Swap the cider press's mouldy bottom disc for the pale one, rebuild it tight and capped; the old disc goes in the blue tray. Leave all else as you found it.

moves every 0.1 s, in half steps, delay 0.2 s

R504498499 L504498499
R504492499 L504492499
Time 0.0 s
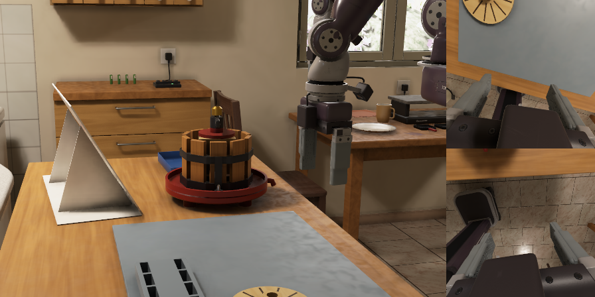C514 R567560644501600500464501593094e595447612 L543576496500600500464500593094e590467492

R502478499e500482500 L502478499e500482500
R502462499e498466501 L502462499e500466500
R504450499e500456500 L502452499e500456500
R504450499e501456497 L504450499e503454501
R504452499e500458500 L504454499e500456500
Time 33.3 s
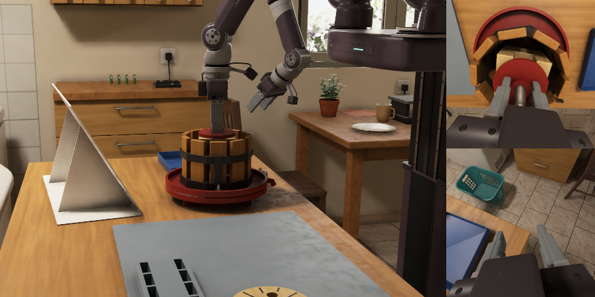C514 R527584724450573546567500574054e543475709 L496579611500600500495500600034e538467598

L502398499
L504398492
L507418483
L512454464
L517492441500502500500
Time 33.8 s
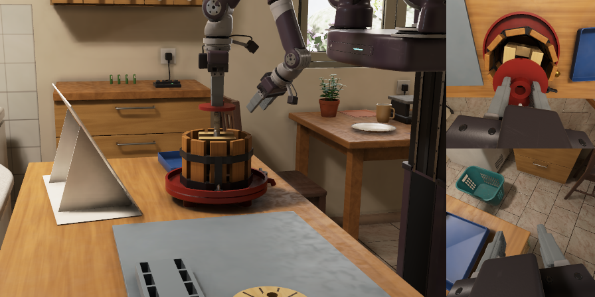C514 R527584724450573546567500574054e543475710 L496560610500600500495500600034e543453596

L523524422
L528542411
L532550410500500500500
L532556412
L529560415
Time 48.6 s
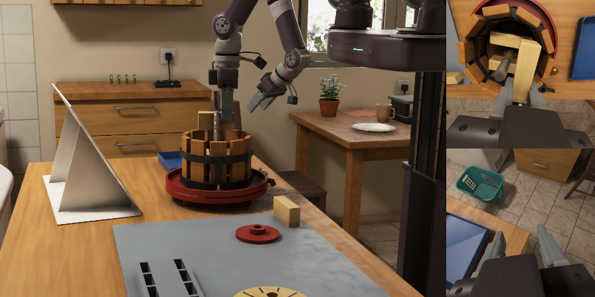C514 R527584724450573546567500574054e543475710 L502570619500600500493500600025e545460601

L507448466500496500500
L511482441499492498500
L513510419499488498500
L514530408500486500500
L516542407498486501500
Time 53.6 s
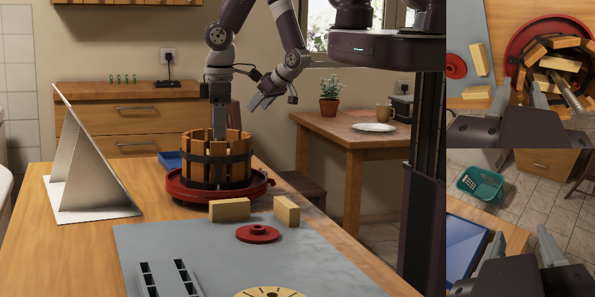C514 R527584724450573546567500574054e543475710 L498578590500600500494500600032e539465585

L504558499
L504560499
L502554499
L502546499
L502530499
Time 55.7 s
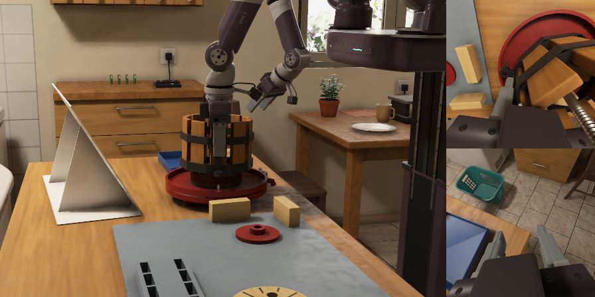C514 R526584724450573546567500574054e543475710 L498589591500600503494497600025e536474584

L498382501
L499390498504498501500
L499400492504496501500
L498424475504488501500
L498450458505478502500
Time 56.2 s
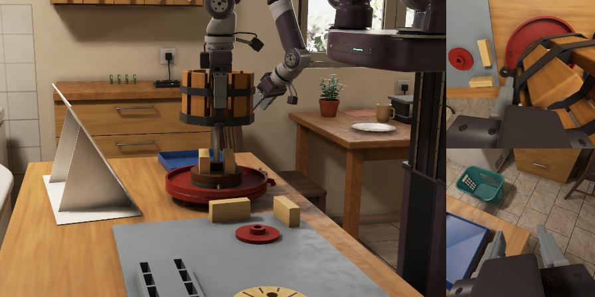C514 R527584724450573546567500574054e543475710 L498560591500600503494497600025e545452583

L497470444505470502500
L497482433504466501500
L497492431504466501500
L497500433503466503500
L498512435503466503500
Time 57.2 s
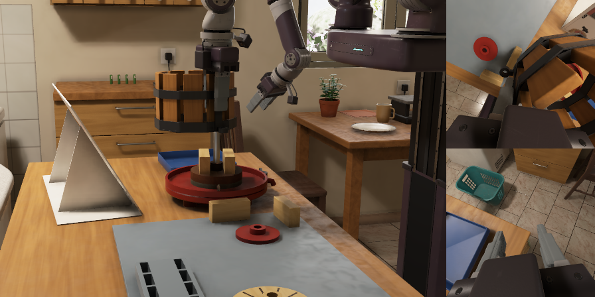C514 R527584724450573546567500574054e543475710 L496559560499600502438497579025e546451567

L498560446504466505500
L498560446505466507500
L497558444503468508500
L495558444503468508500
L495558444503466508500
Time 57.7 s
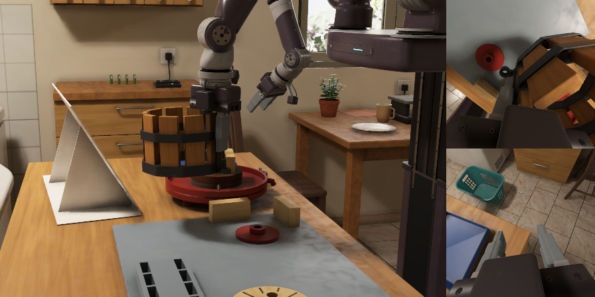C514 R527584724450573546567500574054e543475710 L495578544499600502416498554025e540466557

L496558446503466508500
L494556449501470508500
L496554455501476508500
L496550472501484508500
L498546488
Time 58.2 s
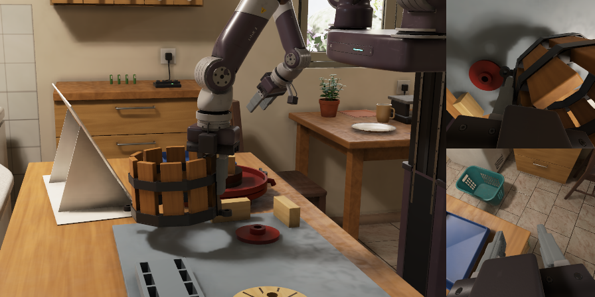C514 R527584723450573546567500574054e543475710 L494596530498600501403498525026e538484547

L497534499499500504500
L498520501501500502500
L500514500499500498500
L504514499498500494500
L503508501
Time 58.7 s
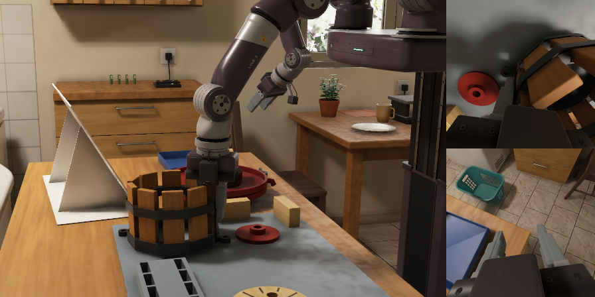C514 R527584724450573546567500574054e543475710 L494607527499600501402499520025e538498545

hold
L503506501499502498500
hold
L500494500500500500500
hold
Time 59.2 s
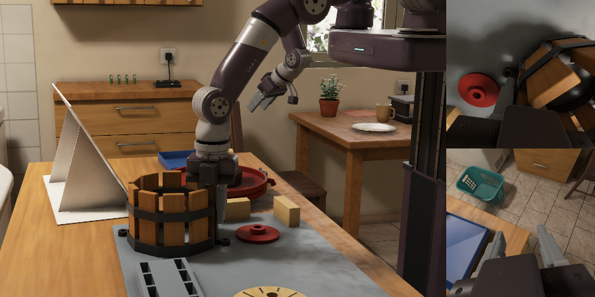C514 R527584724450573546567500574054e542475710 L495608527500600500402500520024e538501545

hold
hold
hold
L503492501
hold
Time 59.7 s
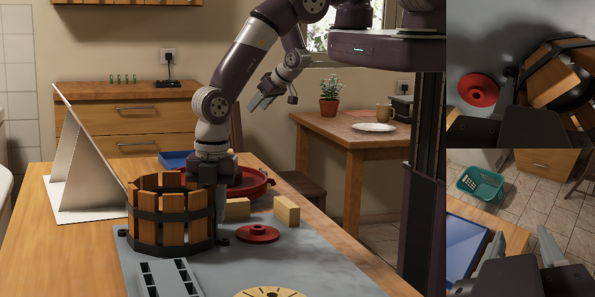C514 R527584724450573546567500574054e543475710 L494608527500600500402500520024e538500545

hold
hold
L504492501
hold
hold
hold
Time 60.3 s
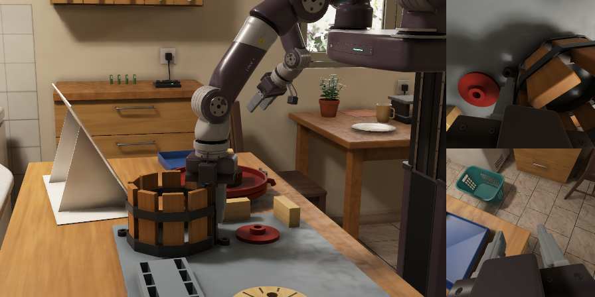C514 R527584724450573546567500574054e543475710 L494608527501600500402501520024e538499545

L503500501500500500510
L503500501500500500508
L503496501
L502482499499502498500
L502464499
L502436499
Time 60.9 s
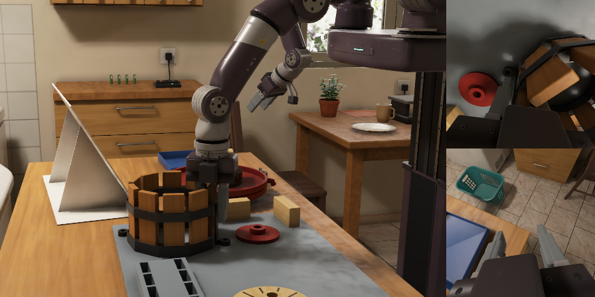C514 R527584724450573546567500574054e543475710 L495607527501600500402501520032e538500545

L504410501
L506408511
L506424523502496499500
L509452548502492499500
L512478574499490498510
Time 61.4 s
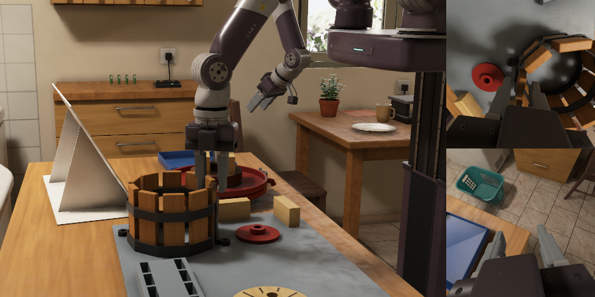C514 R527584724450573546567500574054e543475710 L494590528501600499402501521032e539482546

L515494595499488498500
L518502604502486499500
L517504607503486501500
L517502607501488502500
L516502605500490500500
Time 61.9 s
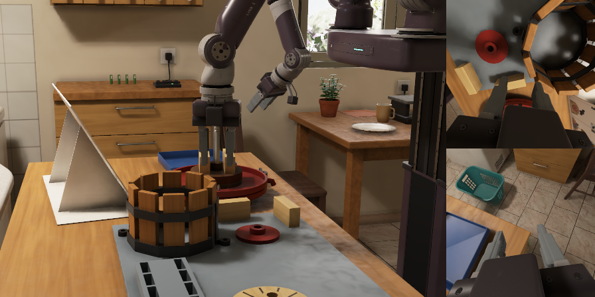C514 R527584724450573546567500574054e543475710 L497584548501600499401501511042e538471558

L516502605502490499500
L517502607503490501500
L517502607503490501500
L517502602503492501500
L515500596503492501500
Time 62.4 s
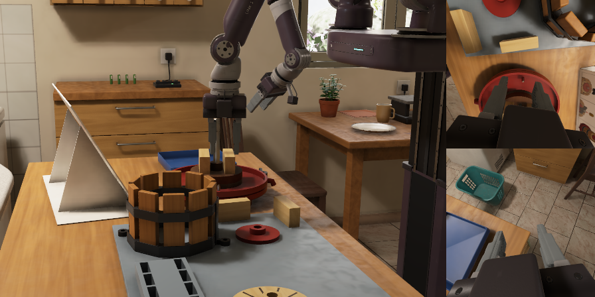C514 R527584724450573546567500574054e543475710 L501585577500600499400500501042e538468577

L514500580502494499500
L510500558502496499500
L507500531
hold
hold
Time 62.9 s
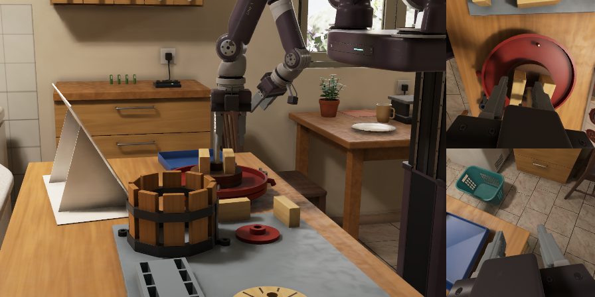C514 R527584724450573546567500574054e543475710 L505585600500600499400500494042e540468592

L501516497
L499534498
L500542500
L502540499
L504536499
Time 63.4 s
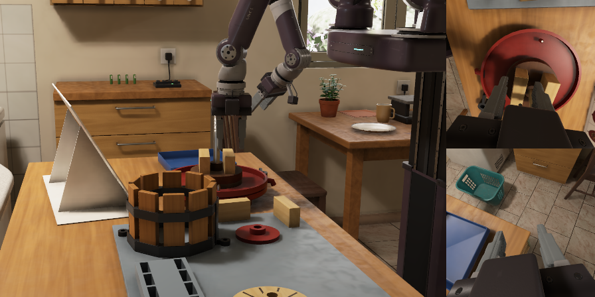C514 R527584724450573546567500574054e543475710 L505589601500600500400500494042e539472593

L503528497
L501514497
hold
L502498499
L504498499500500500460
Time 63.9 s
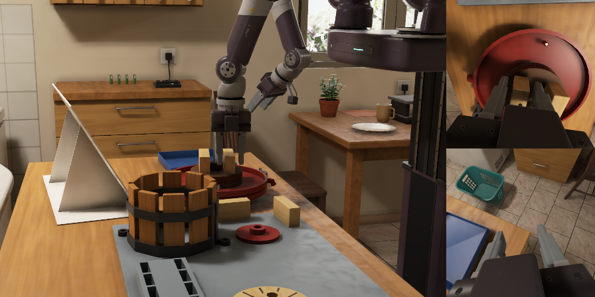C514 R527584724450573546567500574054e543475710 L505598601500600500400500494042e537479593

L504498499500500500460
L502498499501500502468
hold
L502494499
L503472497
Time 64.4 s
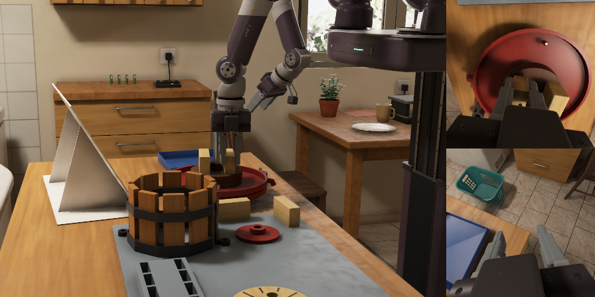C514 R527584724450573546567500574054e543475710 L505598601500600500400500494025e537479593

L507450495502498499500
L526452489501496497500
L548468481499492498500
L572484470500488500500
L592498461500484500500
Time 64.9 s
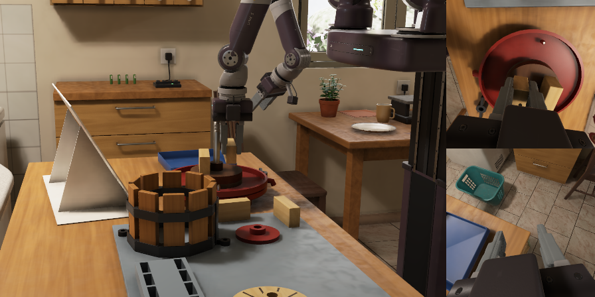C514 R527584724450573546567500574054e543475710 L507590600500600501400500493025e539471592

L600512458499482498500
L600522458499482498500
L594534460499482498500
L583544466500484500500
L560564477500488500500
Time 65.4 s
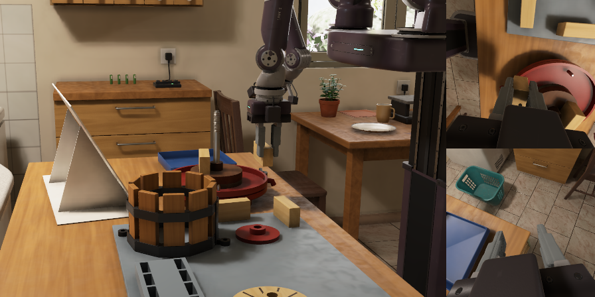C514 R527584724450573546567500574054e543475710 L529591590500600500402500478025e544466587

L536578487500492500500
L517574494
L505560496
L501544497
L502528499
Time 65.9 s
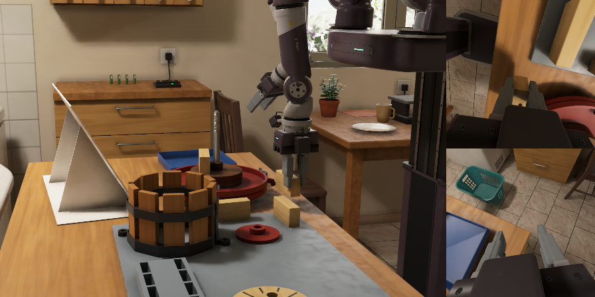C514 R527584724450573546567500574054e543475710 L543607585501600500405500469025e542482585

L504512499
L504502499
hold
hold
L502498499
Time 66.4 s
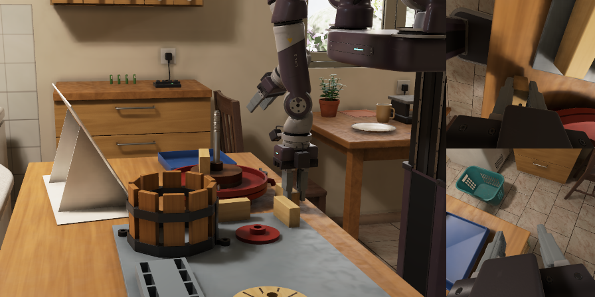C514 R527584724450573546567500574054e543475710 L543616585500600500405500469025e541489585

hold
hold
hold
L503498497500500500517
hold
hold
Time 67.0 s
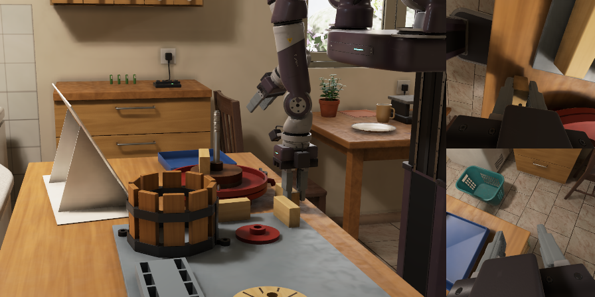C514 R527584724450573546567500574054e543475710 L543616585500600500405500469025e541489585

L502500499
L502490499
L502466499
L501448502501506502500
L494444508503522508500
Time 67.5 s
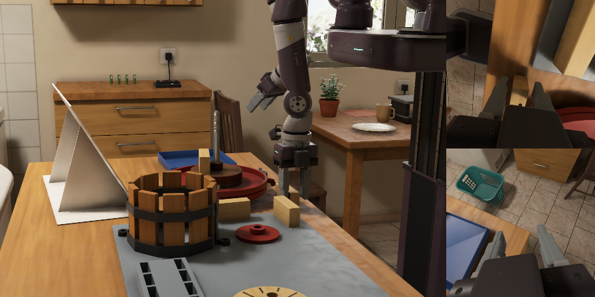C514 R527584724450573546567500574054e543475710 L543614585500600500405500469042e541488585

L486452515500542513500
L478468523499560520500
L474480528498570524504
L473482531496574525500
L473482531494574525500
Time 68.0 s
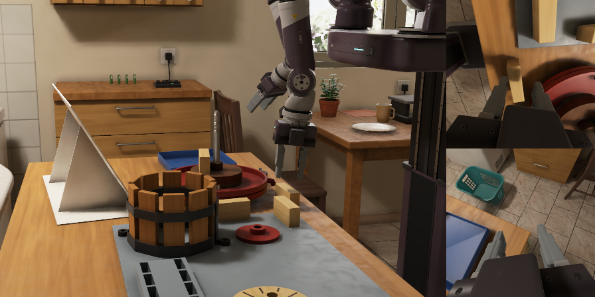C514 R527584724450573546567500574054e543475710 L539602589488599502401488504043e544476587

L473482531490572527500
L475482530489570527500
L473482531487570530500
L475482532486568531500
L475480532481566530500
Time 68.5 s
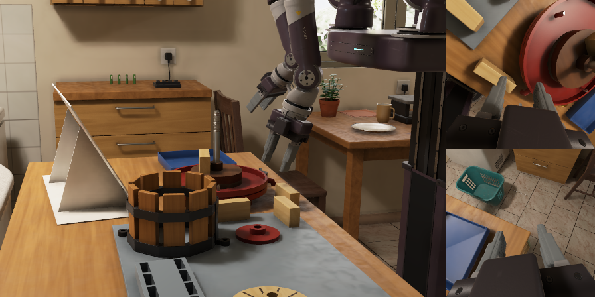C514 R527584724450573546567500574054e543475710 L531598598468594509431470566046e548474593

L475480530479566531500
L475480530478564533500
L473480531477562536500
L475480532474560535500
L472482529474550535500
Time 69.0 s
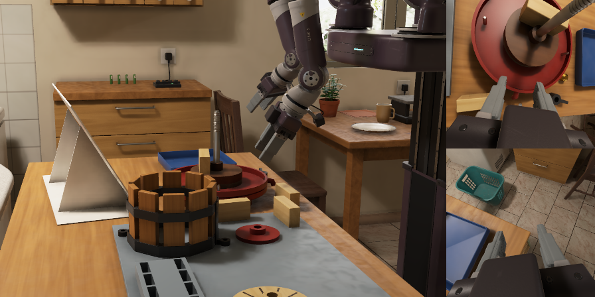C514 R527584724450573546567500574054e543475710 L523593607449584518493475597046e550475597

L463488522477530536500
L453498511482502534500
L440506498490470531500
L438512488497452529500
L453510487504456522500
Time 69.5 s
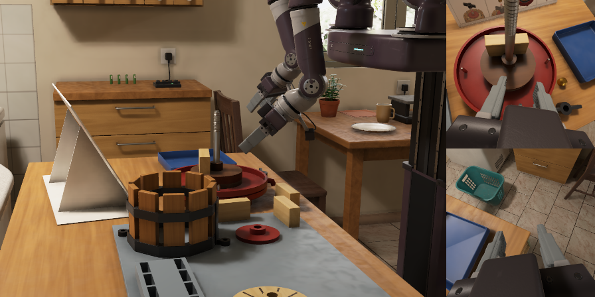C514 R527584724450573546567500574054e543475710 L514590613432571518525499597046e552480603

L471506489504468516500
L488502491
L501500496501494504500
hold
hold
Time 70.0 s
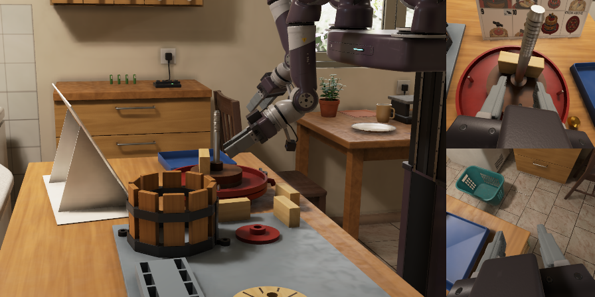C514 R527584724450573546567500574054e542475710 L503593611418558495495501600046e554491611

L490510497
L479522495
L475528494
L475528494
L479522495
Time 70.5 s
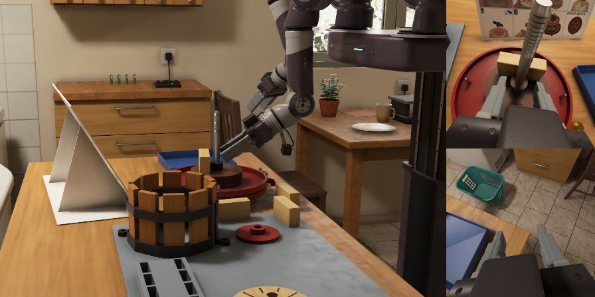C514 R527584724450573546567500574054e543475710 L499596611418557495493500600046e553494611

L486516497
L493508498
hold
hold
L504498499500500500460
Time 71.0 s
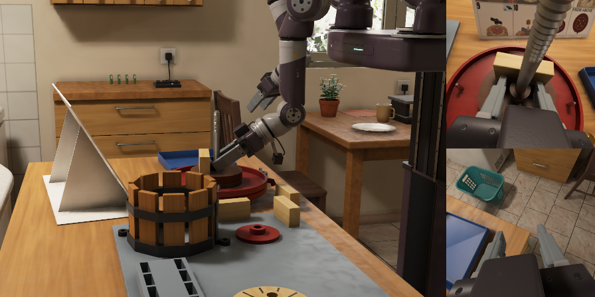C514 R527584724450573546567500574054e543475710 L495601610418557495494500600046e550500608

L502498499500500500460
L502498499500500500468
hold
L501494497
L501472497
L502446499
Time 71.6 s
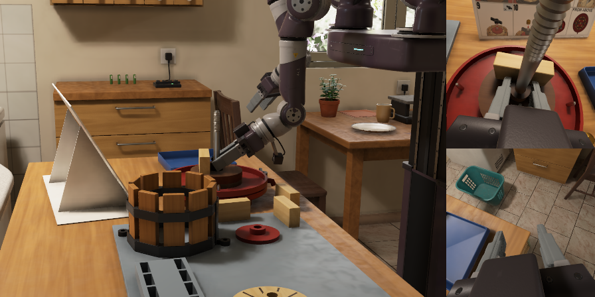C514 R527584724450573546567500574054e542475710 L495601610418557495493500600033e550500608

L502422499
L502404499
L501394497
L499390498
L501388497
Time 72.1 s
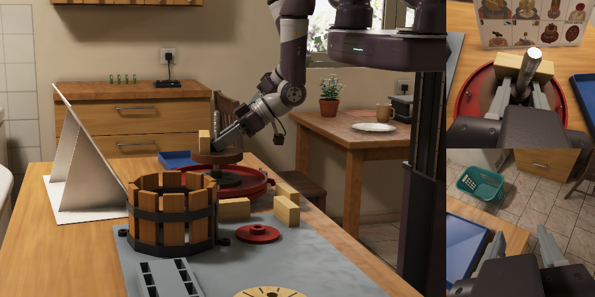C514 R527584724450573546567500574054e543475710 L495586610418558495494500600033e551484608

L501388497
L501392497
L501396497
L500418489500498500500
L503446478500496500500
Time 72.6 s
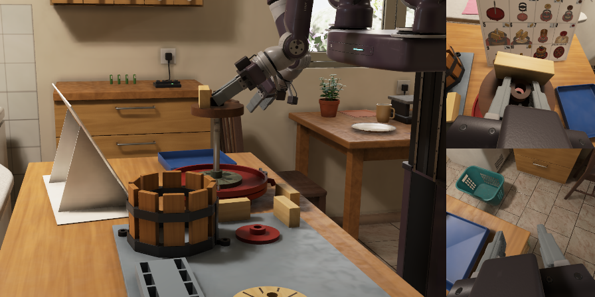C514 R527584724450573546567500574054e543475710 L495560610419558495494500600033e559457604

L505478460501494502500
L507506442501490502500
L510528422500488500500
R501498496 L515540405500484500500
R496500476500492500500 L517542398500482500500
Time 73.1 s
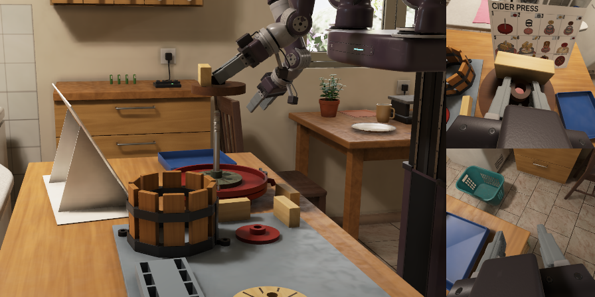C514 R527584724450573546567500574054e543475710 L495546604419558492490499600033e563447597

R489504451501484502500 L518536396500482500500
R483506428501476502500 L517530394500480500500
R479508412501468502500 L517526392498478501500
R477510406501464502500 L518526391498478501500
R477510406501464502500 L518526391500478500500
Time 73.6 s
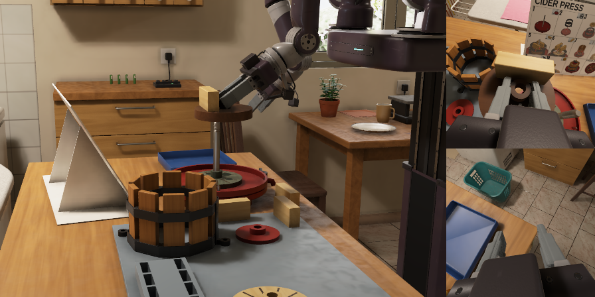C514 R524585715445573540559500581054e539477704 L499557575421558479474499597033e556455585

R476510404501462502500 L518526391500478500500
R478510404501462502500 L518526391498478501500
R478508404499462503500 L519526393499480503500
R478508404499460503500 L519526393501480502500
R478510404499460503500 L519524393500480500500
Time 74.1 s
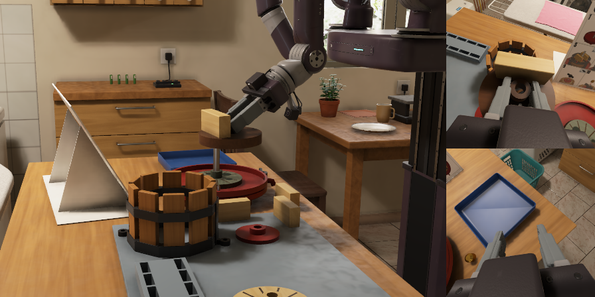C514 R517588690434572521529499596054e530483685 L502565546427558464456500590033e553463568

R480510403499462503500 L518526396498482501500
R480510403499462503500 L517530398498484501500
R480508403499464503500 L516534403500484500500
R479508406499466503500 L515546416500488500500
R481510407498468501500 L512558428498492501500
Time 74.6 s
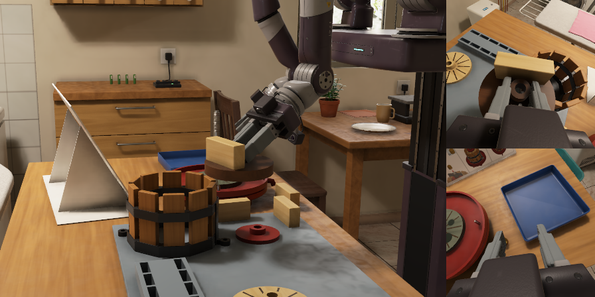C514 R512591664429571496494500600054e527486665 L506574517434558453442499581033e554472549

R481510407498470501500 L511574443498494501500
R480508407499470503500 L509584454
R480508409498472501500 L510586462
R480508409498474501500 L506582470
R481508411498478501500 L505568483
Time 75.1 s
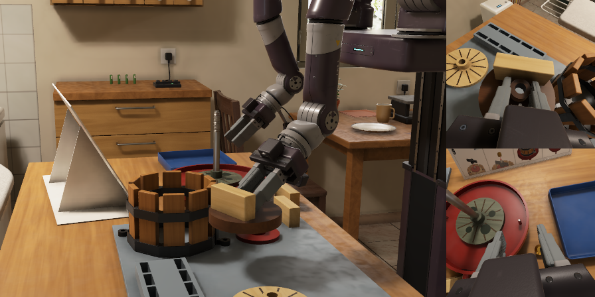C514 R506594638432569476466499594054e529487647 L509593498437558448436499577033e556491537

R485508416498480501500 L505552496
R488504436498484501500 L503534503
R491502457498488501500 L502524506498500501500
R496500478 L500510506
hold
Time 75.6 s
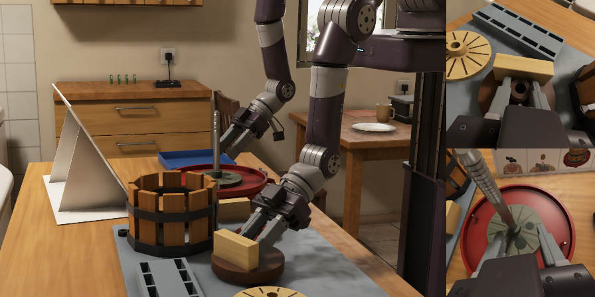C514 R501597616437568463449500586054e532488635 L510611493437558448436499576033e558509534

hold
hold
hold
R499498504
R500500506
R500500506
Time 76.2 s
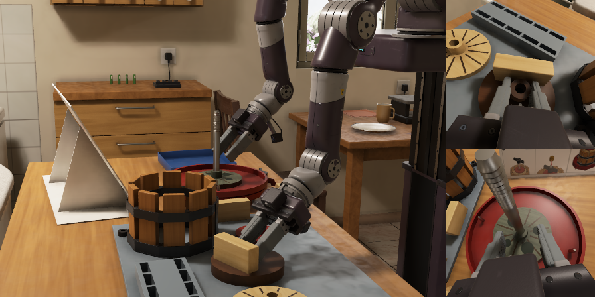C514 R500597613438568461446500584054e532488633 L510611494437557447435500576033e559511534

hold
hold
R501498502
L501496502500500500500
hold
hold
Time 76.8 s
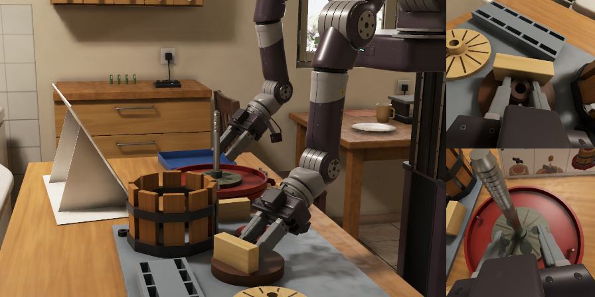C514 R500597613438568461446500584054e532488634 L510611494437557447435500576033e558511534

hold
R494510496 L501496502500500500514
R487524488500498500500 L503494503
R484532485 L510480511
R484532485 L515462518
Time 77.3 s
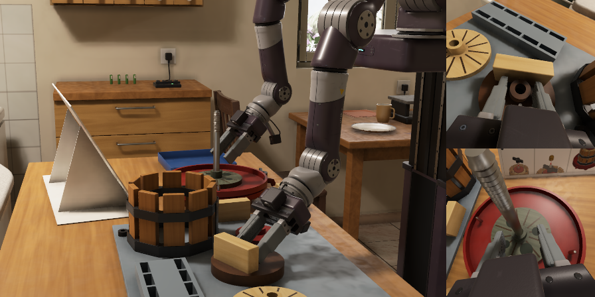C514 R499598613438568461446500584054e532489634 L510611494437557447435500576043e558511534

R487528488 L520444520
R490520491 L522438520500500500508
R497510497 L517452505501498497500
R500502500500498500460 L511472483501496497500
R501498502500498500460 L511488454503492497500
